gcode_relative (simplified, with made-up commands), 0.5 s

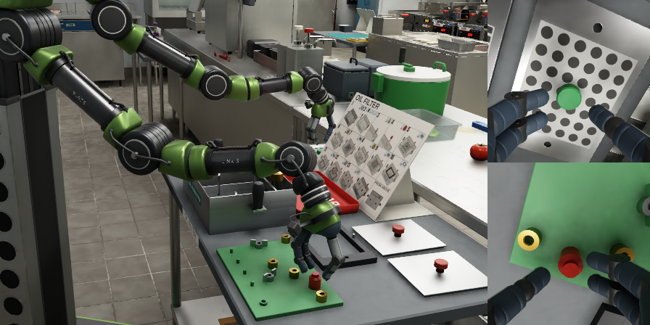R 778 -333 56, 0 0 -100, -83 56 0, 33, tips 0 -26 145, 12 25 147, -12 24 146. L 711 594 61, 0 0 -100, 70 72 0, 37, tips 0 27 145, 12 -26 147, -12 -26 147. Base. Camera 831 -1369 650, -19 92 -33, 98 21 2

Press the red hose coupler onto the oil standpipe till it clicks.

T1 G91 G1 X0.4 Y-0.5 Z-17.7 A0.0 B0.0 C0.0 S19.7
T1 M100 (thumb) 0.0 6.1 0.8
T1 M100 (index) 0.0 -9.0 0.0
T1 M100 (middle) 0.0 -6.7 1.0
T2 G91 G1 X0.0 Y0.0 Z0.0 A0.0 B0.0 C0.0 S36.8
